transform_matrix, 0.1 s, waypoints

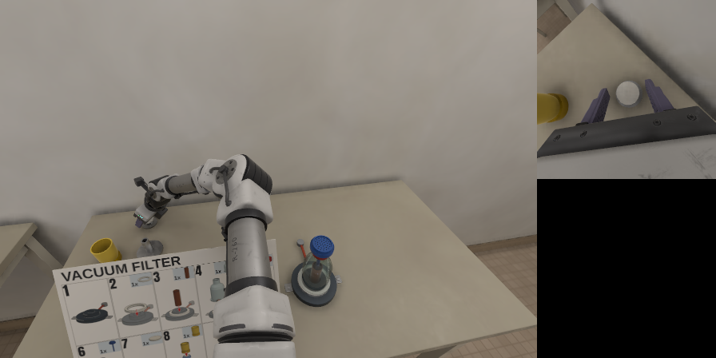R 891 322 35, 31 52 -80, 86 -51 -1, 63. Base. Camera 255 -14 667, 77 -13 -62, -17 -99 0
matrix: 0.411 0.859 0.305 0.891 0.683 -0.512 0.521 0.322 0.604 -0.005 -0.797 0.035; gripper: 0.063
base: 0.000 0.000 0.000

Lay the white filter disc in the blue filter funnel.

matrix: 0.405 0.863 0.303 0.891 0.691 -0.506 0.517 0.322 0.599 0.000 -0.801 0.035; gripper: 0.037
base: 0.000 0.000 -0.001
